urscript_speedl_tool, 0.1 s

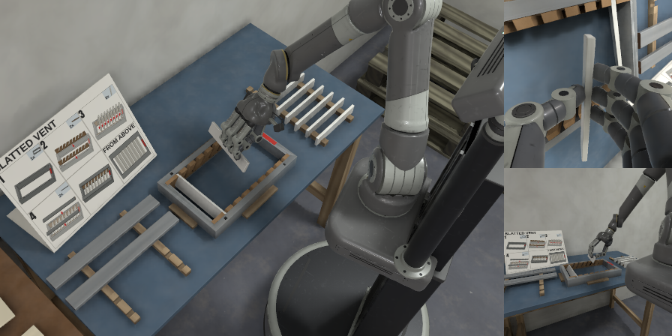R 29 1266 974, -43 81 -38, -72 -57 -39, 3, tips 0 -14 175, 30 11 178, 0 12 177, -30 12 178. Camera 1392, 5 81 58, 100 -6 0

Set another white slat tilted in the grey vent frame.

speedl(in_tool([0.113, 0.119, 0.135, -0.23, 0.37, -0.71]), a=5)
rq_move(255)
set_thumb([0.000, 0.000, 0.000])
set_index([0.000, 0.000, 0.000])
set_middle([0.000, 0.000, 0.000])
set_ring([0.000, 0.000, 0.000])
